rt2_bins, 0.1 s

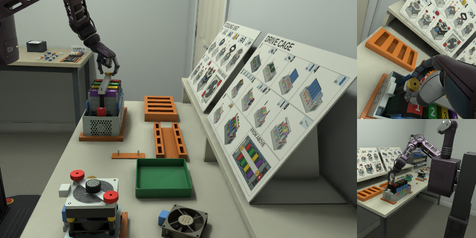R 454 21 176, 0 -1 -100, 97 -23 0, 34, tips 13 16 104, 20 63 105, 5 62 105, -8 34 50, -18 33 45. Base. Camera 586 -1165 458, 12 92 -37, 99 -11 6

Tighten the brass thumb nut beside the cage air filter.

0 128 128 128 129 127 168 148 128 128 128 128 128 128 128 128 128 128 128 128 128 128 128 128 128 128
